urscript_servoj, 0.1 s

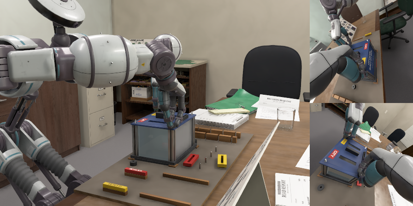R joints 135 50 -95 102 117 -60 -36, 724 -114 912, -1 -1 -100, 13 99 -1, 11, tips 15 41 152, 34 70 154, 9 75 155. L joints 127 58 -84 130 87 -59 13, 588 80 913, 1 1 -100, -47 88 0, 10, tips 30 -43 153, 35 -75 155, 7 -72 153. Torso joints 276. Base. Camera 1177 -1154 1223, -43 88 -21, 90 44 -1
servoj([2.3525, 0.8706, -1.6574, 1.7786, 2.0335, -1.0482, -0.6336]) # right
rq_move(231) # right
set_thumb([0.015, 0.041, 0.152]) # right
set_index([0.034, 0.070, 0.154]) # right
set_middle([0.009, 0.075, 0.155]) # right
servoj([2.2241, 1.0116, -1.4602, 2.2734, 1.5164, -1.0315, 0.2196]) # left
rq_move(234) # left
set_thumb([0.030, -0.043, 0.153]) # left
set_index([0.035, -0.075, 0.155]) # left
set_middle([0.007, -0.072, 0.153]) # left
set_torso([0.276])
set_base([0.000, 0.000, 0.0000])

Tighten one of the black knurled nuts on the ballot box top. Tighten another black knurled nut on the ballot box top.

servoj([2.4257, 0.9159, -1.7446, 1.8945, 1.8072, -0.8950, -0.1776]) # right
rq_move(255) # right
set_thumb([0.028, 0.074, 0.139]) # right
set_index([0.031, 0.058, 0.149]) # right
set_middle([0.007, 0.058, 0.147]) # right
servoj([2.1841, 0.9778, -1.4209, 2.1652, 1.7922, -1.0637, -0.2685]) # left
rq_move(254) # left
set_thumb([0.022, -0.074, 0.139]) # left
set_index([0.030, -0.057, 0.148]) # left
set_middle([0.008, -0.062, 0.148]) # left
set_base([0.000, 0.000, -0.0001])
